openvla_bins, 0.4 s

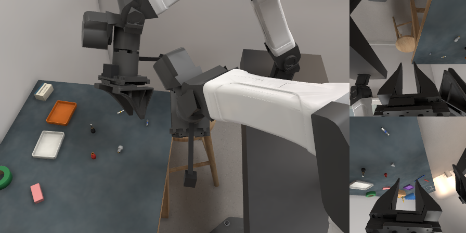R -91 -9 740, -10 97 22, 75 22 -63, 38. L 32 41 699, -1 10 99, -100 4 -1, 27. Camera 673, 1 -65 -76

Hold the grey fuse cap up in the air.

114 141 132 160 54 113 129 127 127 130 125 126 138 93
